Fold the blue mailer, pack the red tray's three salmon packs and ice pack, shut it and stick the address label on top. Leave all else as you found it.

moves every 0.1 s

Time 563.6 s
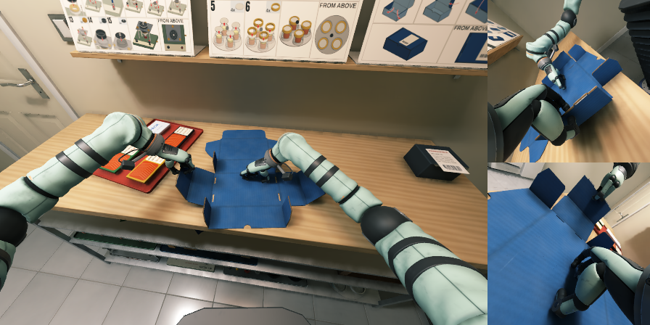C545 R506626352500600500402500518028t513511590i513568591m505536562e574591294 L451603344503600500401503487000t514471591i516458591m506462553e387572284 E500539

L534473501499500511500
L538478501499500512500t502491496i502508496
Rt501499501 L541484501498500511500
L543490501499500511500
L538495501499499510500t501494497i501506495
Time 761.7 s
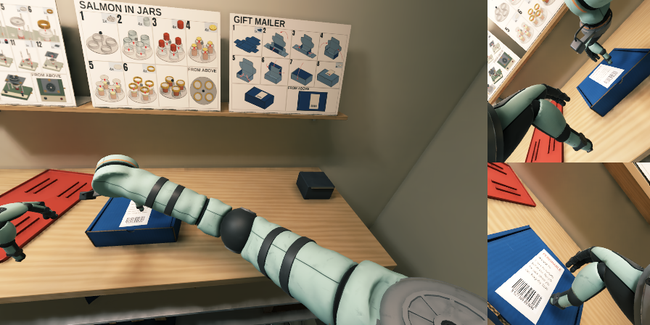C532 R426600351498600506481494598054t512506604i518573605m503573606e501581313 L391587310498599517513517402076t512505605i518417605m503416605e374577215 E470527

R541471490503490501500t500497500i500503500m500503499e535514519
R544477490503490500500e537510519
R545481491503490500500e537512515
R546483492502490500500m500501500e536514510
R548486492502490500500e537514507
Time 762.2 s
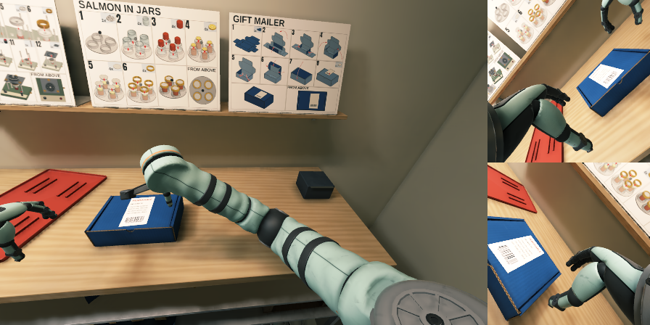C532 R450589347494599512462487592060t512503604i518576605m503576605e521589321 L391587309498599517513517402076t512505605i518417605m503416605e374576215 E470527

R549489493503490500500
R549493495503490500500
R548496497502490500500
R533498498501494500500
R513499499
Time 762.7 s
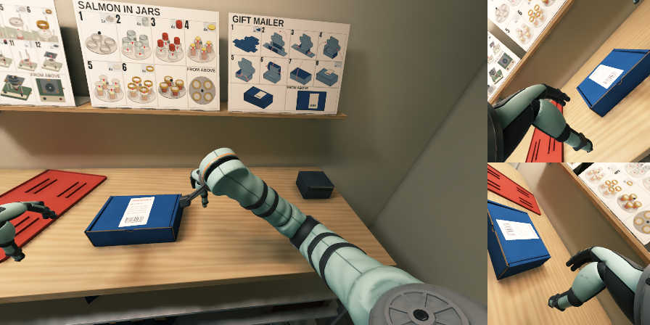C532 R470587345490598515449482584060t512503604i518576605m503576605e542596323 L391587310498599517513517402076t512505605i518417605m503416605e373576215 E470527

R503499500500500499500
hold
hold
hold
hold
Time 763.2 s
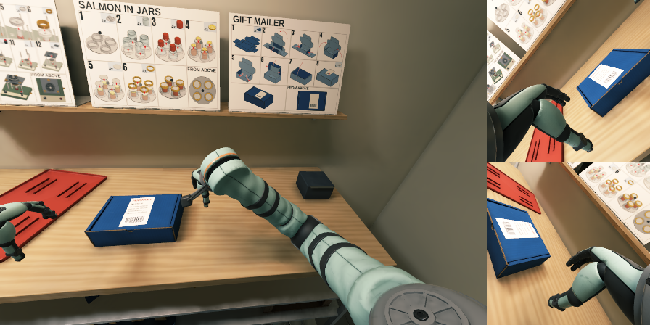C532 R471587345491598515449482584060t512503604i518576605m503576605e544596323 L391587310498599517513517402076t512505605i518417605m503416605e373576215 E470527

R501498499
hold
hold
hold
hold
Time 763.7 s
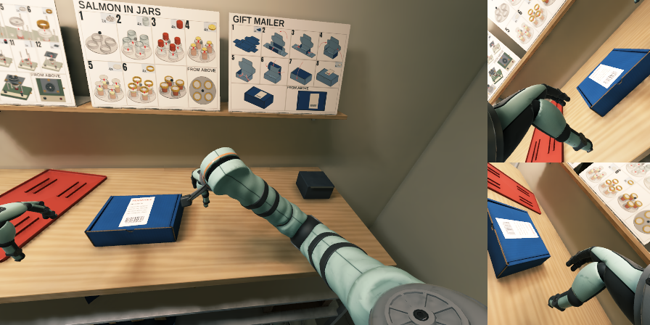C532 R471587345491598515449482584060t512503604i518576605m503576605e543595323 L391587310498599517513517402076t512505605i518417605m503416605e373576215 E470527

hold
hold
hold
hold
hold
